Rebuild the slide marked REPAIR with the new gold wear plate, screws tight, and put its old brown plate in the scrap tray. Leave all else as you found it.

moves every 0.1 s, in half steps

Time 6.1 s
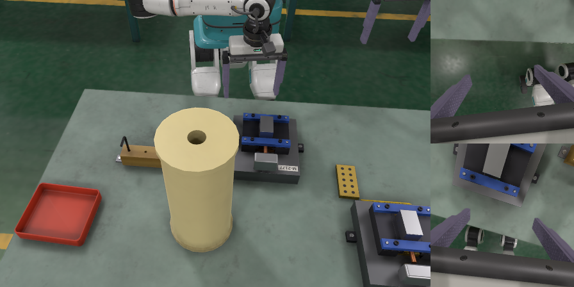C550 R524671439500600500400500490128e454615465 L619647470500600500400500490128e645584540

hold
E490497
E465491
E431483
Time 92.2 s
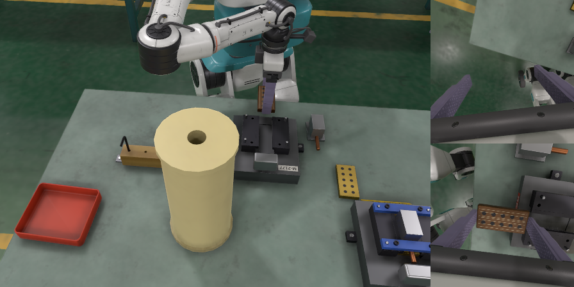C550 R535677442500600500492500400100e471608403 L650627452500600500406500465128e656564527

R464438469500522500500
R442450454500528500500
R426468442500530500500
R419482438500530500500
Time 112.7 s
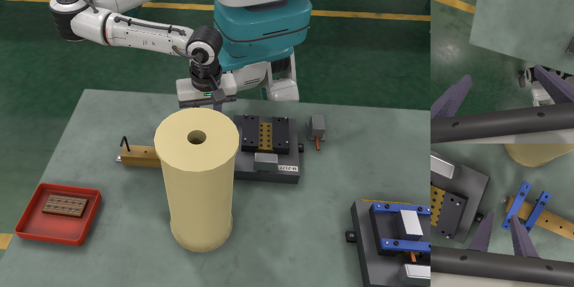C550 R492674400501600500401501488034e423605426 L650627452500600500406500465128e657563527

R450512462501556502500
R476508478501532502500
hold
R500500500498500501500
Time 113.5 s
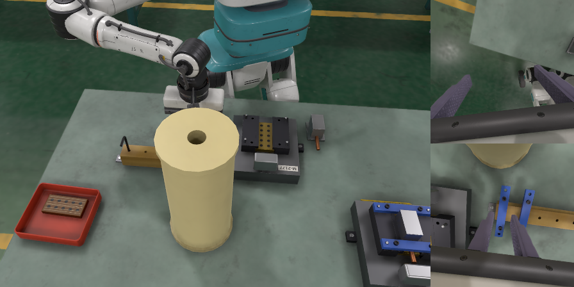C550 R487678397500600500400500508034e420606429 L650627452500600500406500465128e657563527

R500546500
R500546500
R500534500
R500518500
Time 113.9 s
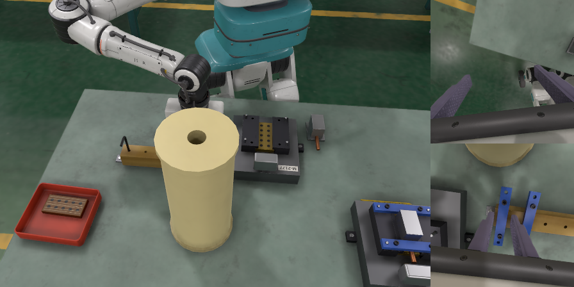C550 R487687396500600500400500508034e420608428 L650627452500600500406500465128e657563527

R502508499
hold
hold
R498498501500500500466
hold
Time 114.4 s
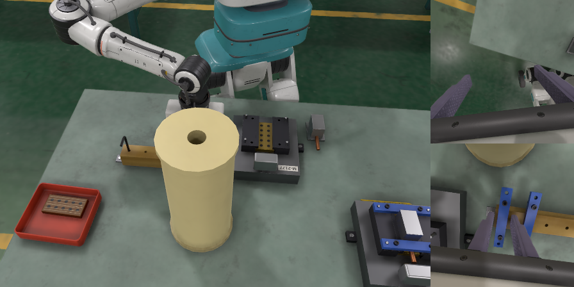C550 R487687396500600500400500508034e420608428 L650627452500600500406500465128e657563527

R500500500
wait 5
R501502502
hold
hold
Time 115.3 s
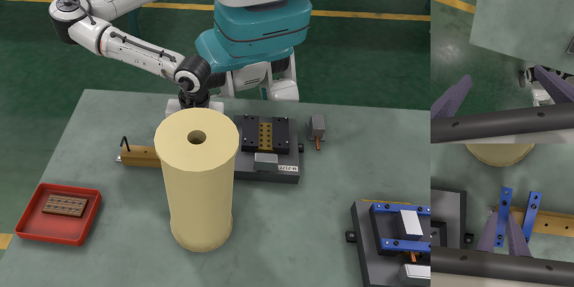C550 R488687397500600500400500508019e420608428 L650627452500600500406500465128e657563527

hold
R500490500
R500476500
R500456500
R504442500500494500500
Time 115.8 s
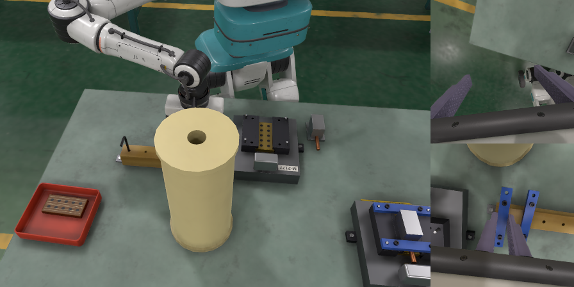C550 R488682397500600500400500508019e420607429 L650627452500600500406500465128e657564527

R526448511500468500500
R550462523500440500500e525486470
R566472529500424500500e541488457
R575476525500418500500e553488455
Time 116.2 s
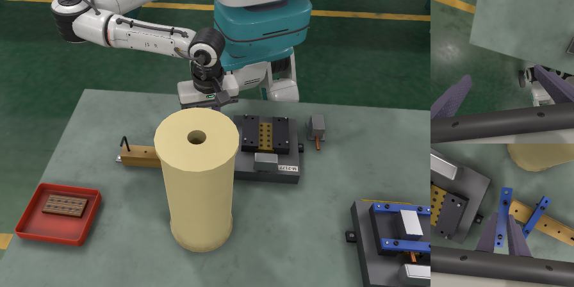C550 R497673401500600500405500468019e425605423 L650627452500600500406500465128e656563527

R579480519500416500500
R581480514500416500500
R583480507502416499500
R582482501502418499500
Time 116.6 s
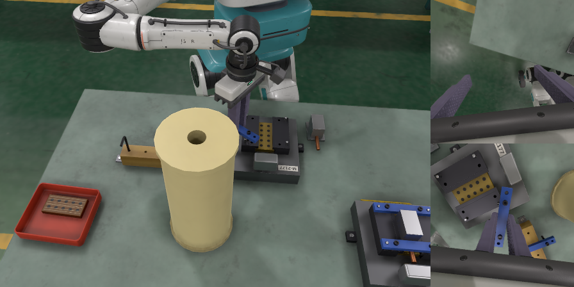C550 R515669404499600500444500417019e441603412 L650627452500600500406500465128e656564527

R579488493499420498500
R572496490499426498500e569492474
R553504491499456498500
R530508494499486498500
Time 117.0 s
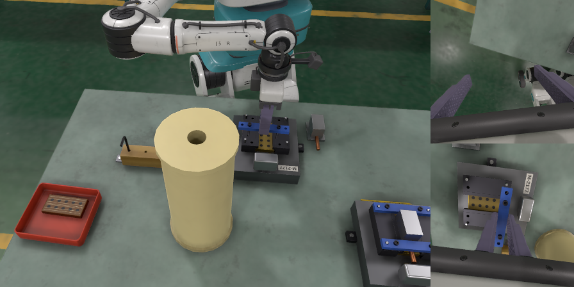C550 R531668403499600500491500400019e456602406 L650627452500600500406500465128e656563527

R513512499
R502512499
R500508500
hold
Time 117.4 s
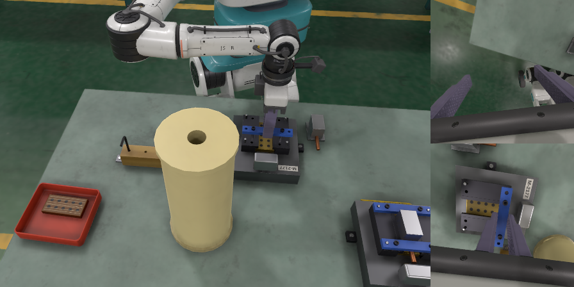C550 R532670402500600500492500400019e457603406 L650627452500600500406500465128e656563527

hold
hold
R500506500
R500514500
R500518500
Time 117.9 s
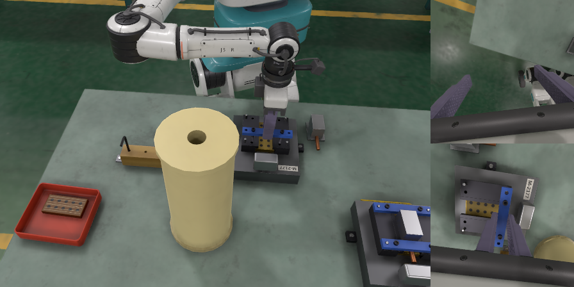C550 R532672402500600500492500400019e457604406 L650627452500600500406500465128e657564527

R500518500
R501518502
R500520500
R500526500
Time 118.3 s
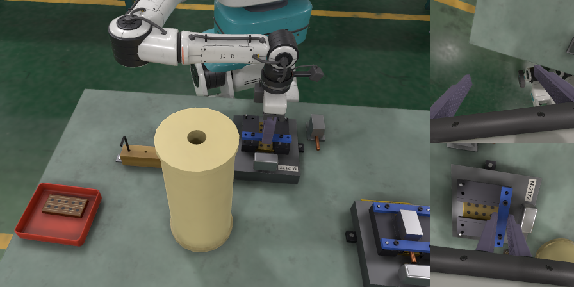C550 R532676402500600500492500400019e457606406 L650627452500600500406500465128e656563527

R500528500
R500518500
R500506500
hold
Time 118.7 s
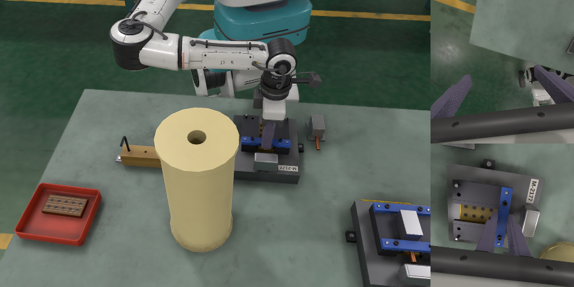C550 R532680402500600500492500400019e457608406 L650627452500600500406500465128e656563527

hold
R500504500500500500510
R500504500500500500506
hold
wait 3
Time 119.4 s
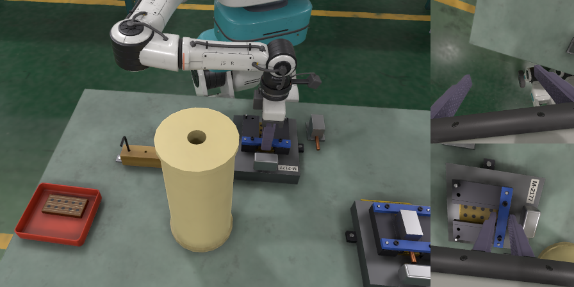C550 R532681402500600500492500400025e457609406 L650627452500600500406500465128e657564527

hold
hold
R500486500
R506476500
R534484499
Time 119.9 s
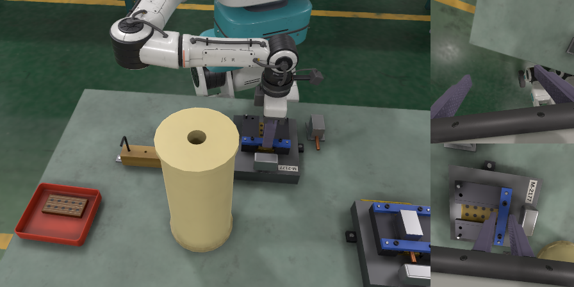C550 R533678402500600500492500400025e458608405 L650627452500600500406500465128e656563527

R559498495
R543502495
R514500498
hold
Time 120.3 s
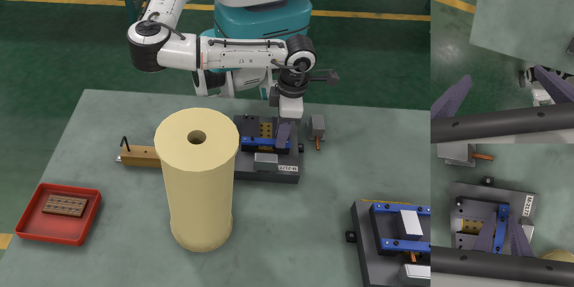C550 R541678402500600500492500400025e466608404 L650627452500600500406500465128e656563527

R500500500499500498490
hold
hold
hold
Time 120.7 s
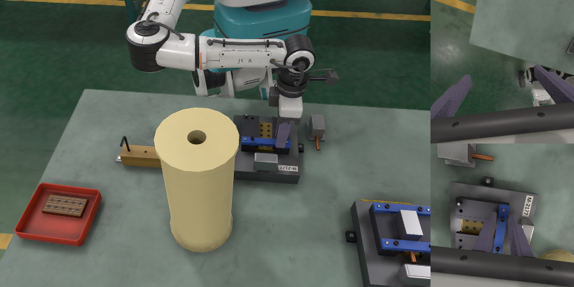C550 R541678402500600500492500400015e466608404 L650627452500600500406500465128e656563527

hold
hold
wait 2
R513502484
R524502475
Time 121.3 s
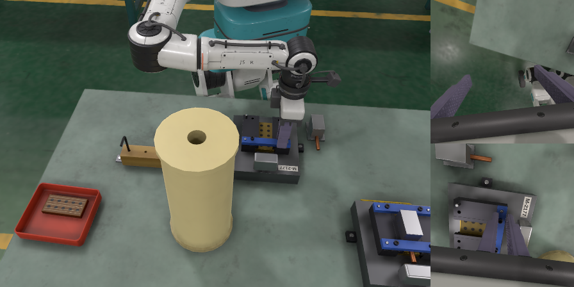C550 R543678401500600501492501400017e467608404 L650627452500600500406500465128e656563527

R519502505e516496498
R500502532e500492500
R472502537
R453500523
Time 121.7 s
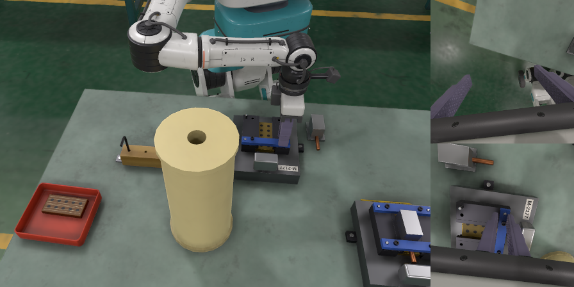C550 R542678403502600497492498400018e466607403 L650627452500600500407500464128e657564527

R462500496
R492500469
R524500464
R544502480
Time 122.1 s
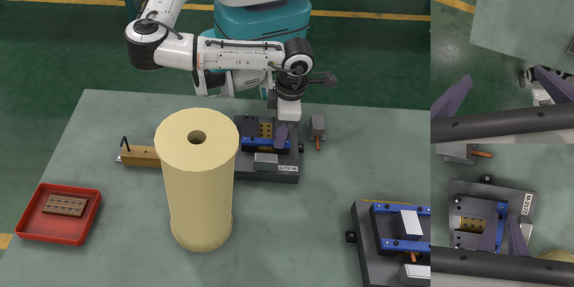C550 R541678401500600502493502400017e465608404 L650627453500600499406500465128e656564527

R533502506496502500500
R505500533
R475500538
R457500522
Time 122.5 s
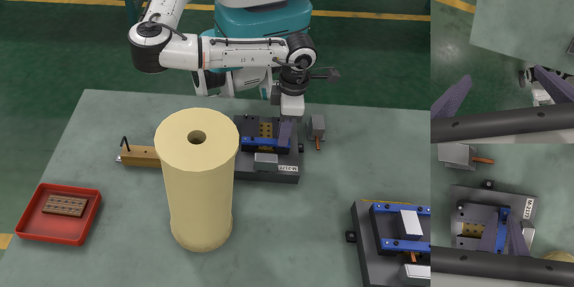C550 R541678403501600498492498400017e467608403 L650627452500600500407500465128e656564527

R464500495e474492504
R492500469
R524500464
R544502480
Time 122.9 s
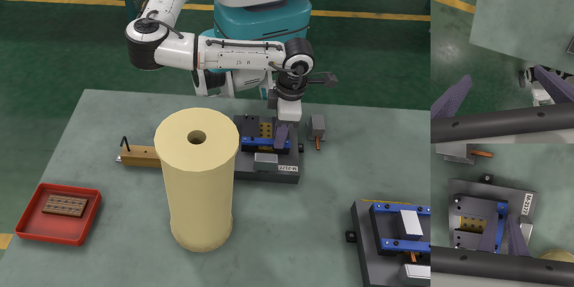C550 R541678401499600502493502400017e466607404 L650627453500600500406500465128e656564527

R535500505
R509500533
R477502538
R455500523
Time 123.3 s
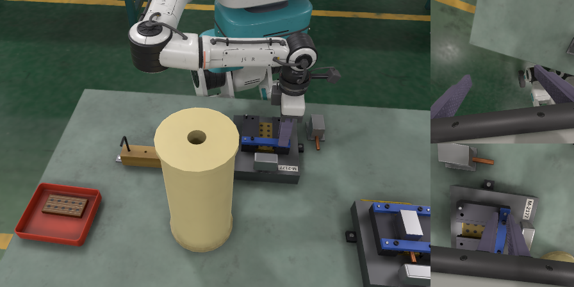C550 R543678402501600498492498400018e467607403 L650627452500600500407500465128e656564527

R462500496
R492500469
R522500465
R544502480
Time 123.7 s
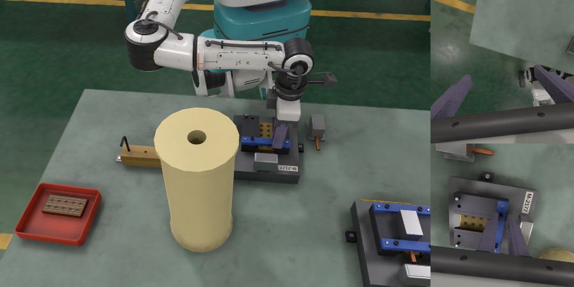C550 R540678401498600502493502400017e465608404 L649627453500600499406500465128e656564527

R541502505e531496496
R527502530e502492499
R482504535e476498504
R457502522
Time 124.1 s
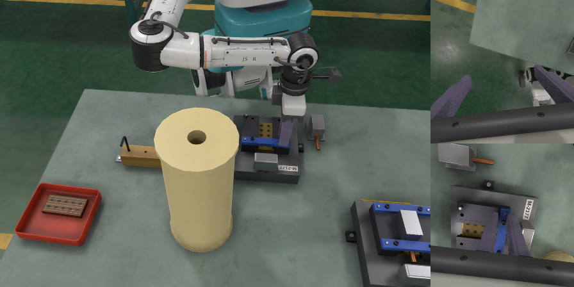C550 R542678402501600498492498400017e467607403 L650628452500600500407500464128e657564527

R462502496
R482502473
R507500480
R519502503
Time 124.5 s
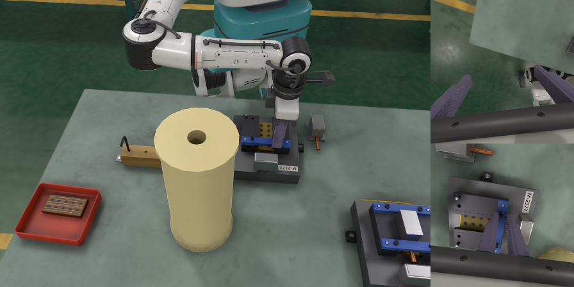C550 R539678401500600501492501400016e464607404 L650627452500600500406500465128e656564527

R518502506
hold
R503500503
hold
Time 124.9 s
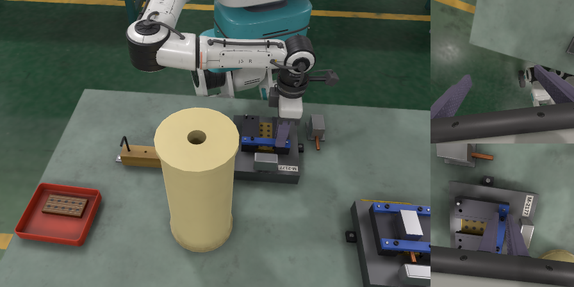C550 R541678402500600500492500400015e466607404 L650627452500600500406500465128e656564527

hold
hold
R513500484
R524500475
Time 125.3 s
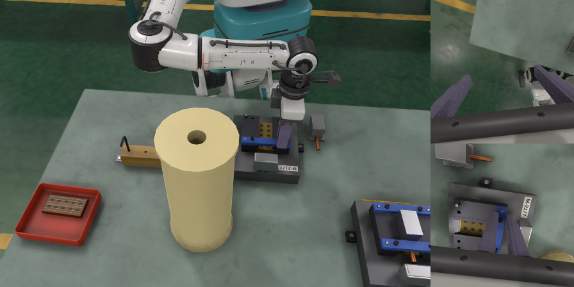C550 R542678401500600500492500400016e467608404 L650627452500600500406500465128e656564527

R519500505
R511500532
R480502536
R457502522e457496507
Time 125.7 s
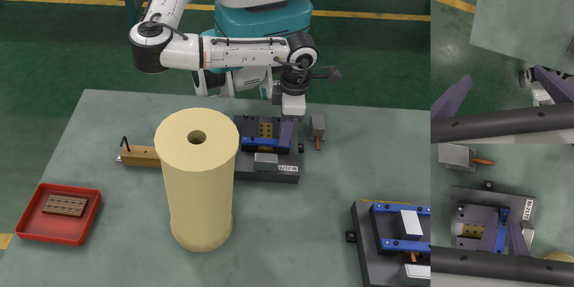C550 R543678402502600497492497400018e467608403 L650628452500600500407500464128e657564527

R460502497e472496505
R483502470e500496500
R520502464
R544502480
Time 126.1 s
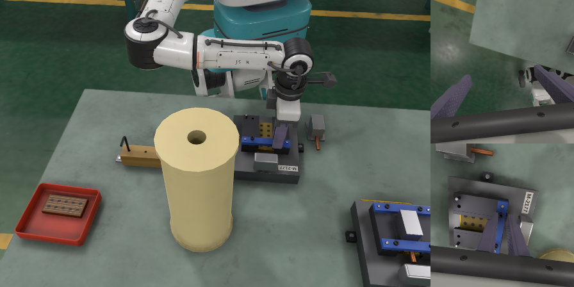C550 R540678401498600502493502400017e465607404 L649627453500600499406500465128e656564527

R539500506
R517500532
R477502538
R455500523
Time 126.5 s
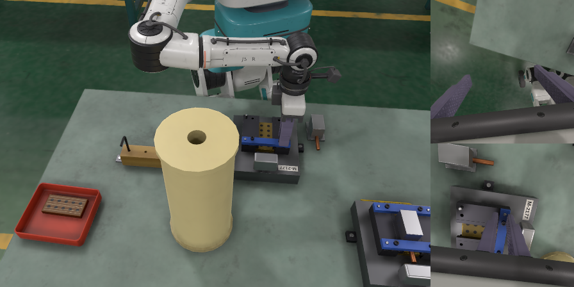C550 R543678402501600497492498400018e467607403 L650627452500600500407500464128e657564527

R460502497
R483502470
R520500464
R541502479
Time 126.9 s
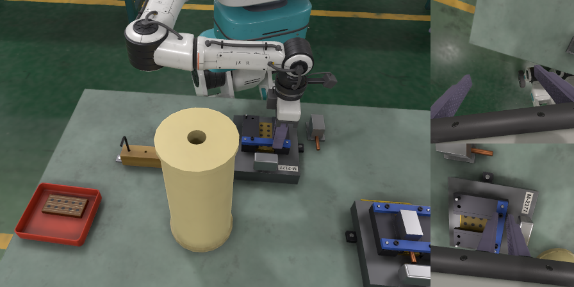C550 R540678401498600502493502400017e465608404 L649627453500600499406500465128e656564527

R539500506
R526502531e502494499
R480502536
R457500522
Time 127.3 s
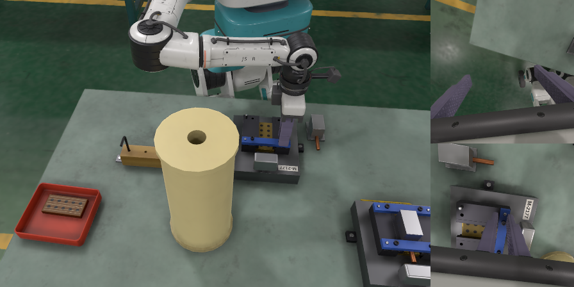C550 R543678402501600498492498400018e467607403 L650628452500600500407500464128e657564527

R462502496
R483504470
R520502464
R544502480
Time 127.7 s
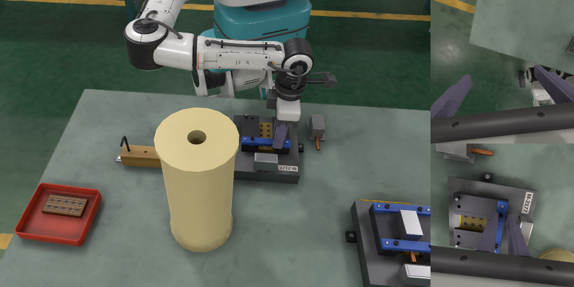C550 R540678401498600502493502400017e465607404 L649627453500600499406500465128e656564527

R539500506
R526502531
R480504536
R457502522
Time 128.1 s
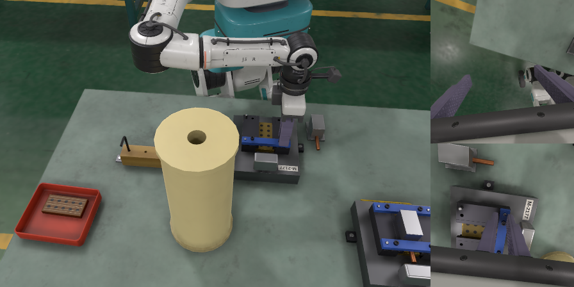C550 R542678402501600497492497400018e467608403 L650627452500600500407500464128e657564527

R460502497
R485502469e500494500
R520500464
R541502479
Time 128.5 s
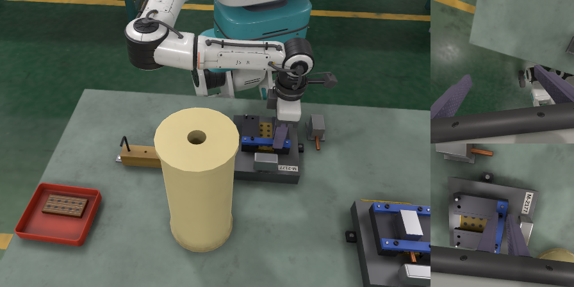C550 R539678401498600502493502400018e465607404 L649627453500600499406500465128e656563527

R539500506
R527502528
R495504519
R480500498
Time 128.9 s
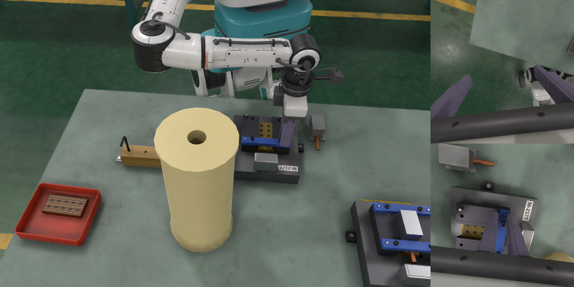C550 R543678402501600499492499400016e468607403 L650627452500600500407500464128e657564527

R479502496
hold
hold
R465498499
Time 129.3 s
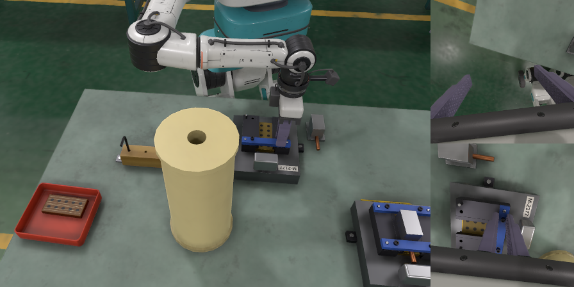C550 R541678402500600500492500400015e466607404 L650627452500600500407500465128e657564527

R434498503
R424498505
R427498506
R452500504
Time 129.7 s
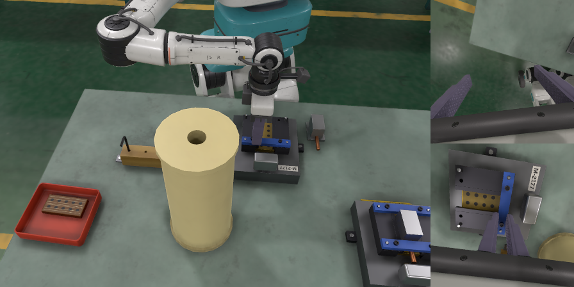C550 R525678403500600500492500400015e451607408 L650627452500600500406500465128e656564527

R480504499e485496506
R508504484e513492495
R522500476
R518500506
